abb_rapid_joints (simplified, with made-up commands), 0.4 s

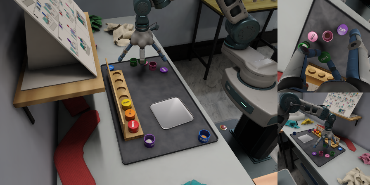R joints 85 -71 31 86 0 63 -86, 500 -266 84, 0 0 -100, 29 96 0, 32, tips 0 -24 156, 108 0 151, 0 27 157, -108 0 151. Torso joints 524. Base. Camera 746 526 650, -20 -70 -69, -96 28 -1
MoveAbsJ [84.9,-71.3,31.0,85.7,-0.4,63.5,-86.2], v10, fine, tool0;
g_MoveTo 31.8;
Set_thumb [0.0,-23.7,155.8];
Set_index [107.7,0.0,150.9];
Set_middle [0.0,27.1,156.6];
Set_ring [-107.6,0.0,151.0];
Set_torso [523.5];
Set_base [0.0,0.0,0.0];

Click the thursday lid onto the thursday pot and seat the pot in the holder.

MoveAbsJ [81.0,-59.5,38.1,74.6,0.4,67.4,-96.7], v200, fine, tool0;
g_MoveTo 17.1;
Set_thumb [0.0,-2.5,144.4];
Set_index [103.8,0.0,153.4];
Set_middle [0.0,-8.0,136.0];
Set_ring [-105.8,0.0,151.3];
